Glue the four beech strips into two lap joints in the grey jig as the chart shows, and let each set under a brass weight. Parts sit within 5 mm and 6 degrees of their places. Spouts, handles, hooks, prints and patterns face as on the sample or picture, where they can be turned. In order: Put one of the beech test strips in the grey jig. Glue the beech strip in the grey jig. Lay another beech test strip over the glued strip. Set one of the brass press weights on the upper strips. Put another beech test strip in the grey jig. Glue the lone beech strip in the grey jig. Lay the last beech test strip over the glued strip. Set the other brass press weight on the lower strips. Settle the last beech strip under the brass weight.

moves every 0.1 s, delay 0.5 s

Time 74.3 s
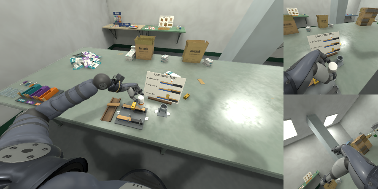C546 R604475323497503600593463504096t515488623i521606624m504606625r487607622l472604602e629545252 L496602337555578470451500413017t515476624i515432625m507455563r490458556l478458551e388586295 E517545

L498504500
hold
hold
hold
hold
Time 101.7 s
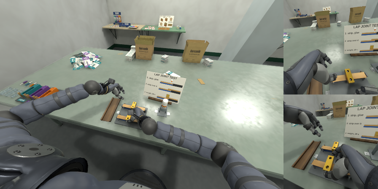C546 R481637331434573516524500597035t514512624i514579625m506545563r490542556l478542551e582610270 L468619362551586500496502400023t515480624i515427625m507457574r490460566l478461560e379578287 E517545

hold
hold
Rt502520497i502479496
R500499500t501507500i501493500
Rt500499500i500501500
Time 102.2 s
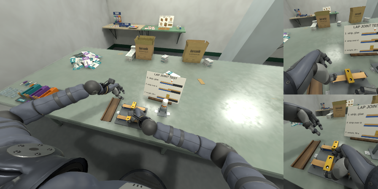C546 R481638331434573517524500597035t514512624i515579625m506545563r490542556l478542551e582611270 L468619362551586500496502400023t515480624i515427625m507457574r490460566l478461560e379578287 E517545

R500498500t500498500i500502500
R500492500t500497500i500503500e502494505
R501484500t500496500i500503500
R504476498t501492500i500509500m500499505r500498504l500498504
R508470497t502494500m500498507r500499503l500499503
R515470495m500498508r500498507l501498506e516486505
R523471493m500500506r500499504l501500503e523484501
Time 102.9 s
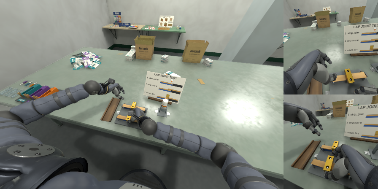C546 R481637331434573516524500597038t513510624i515581625m506545563r490543556l478542551e582611270 L468619362551586500496502400023t515480624i515427625m507457574r490460566l478461560e379578287 E517545

R531472491t501500500m500501504l500500503e530485495
R537474488m500501503r500500502l500500502e535484490
R541476487r500500502e539484485
R541477487r500500502e539483482
R538480488r500500502l501500501e535482481
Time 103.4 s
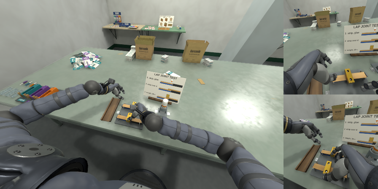C546 R486623330434573517524500597049t515502624i515590625m506542570r490541561l478540556e586605273 L468619362551586500496502400023t515480624i515427625m507457574r490460566l478461560e379578287 E517545

R532483490e530484481
R523488493e521488485
R514493495e514492490
R508496498
R504498499
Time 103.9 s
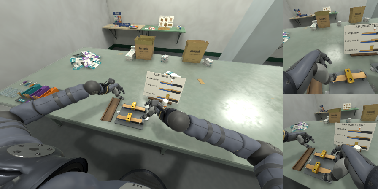C546 R507609323434573517524500597050t515502624i515590625m506543574r490540564l478539558e605596267 L468619362551586500496502400023t515480624i515427625m507457574r490460566l478461560e379578287 E517545

hold
hold
hold
hold
hold
